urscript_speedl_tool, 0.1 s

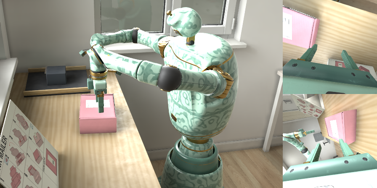R -201 650 1562, 10 43 -90, -9 90 42, 60. L -147 642 1175, 0 100 0, 23 0 -97, 80. Base. Camera 839, 2 45 89, 100 -4 0

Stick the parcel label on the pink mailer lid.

halt
